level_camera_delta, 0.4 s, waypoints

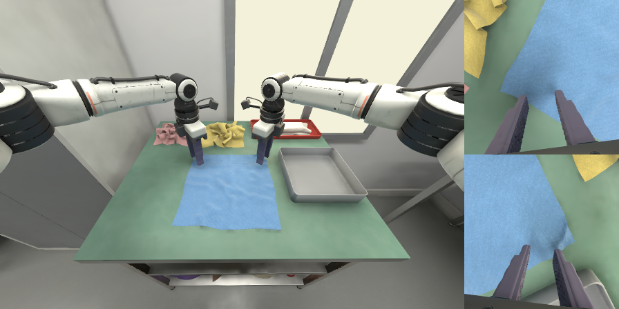R 117 407 422, 0 100 1, 61 -1 79, 36. L -133 407 421, -1 100 1, 59 1 -81, 42. Base. Head 0 43. Camera 456, 0 68 73, 100 0 0

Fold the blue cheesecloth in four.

R485502417499452500502 L501503427499552500500 B500500500
